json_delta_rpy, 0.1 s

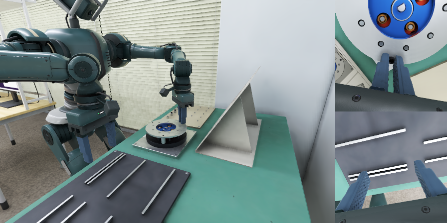R 432 -302 114, -1 1 -100, 1 -100 -1, 71. L 510 54 68, 0 1 -100, -73 68 1, 9. Base. Camera 780 -574 363, -44 82 -35, 89 46 -3

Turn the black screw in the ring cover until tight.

{"left": {"position": {"x": -0.2, "y": 0.3, "z": 0.0}, "rotation": {"roll": 0.0, "pitch": 0.2, "yaw": -12.1}, "grip": 0.00}}
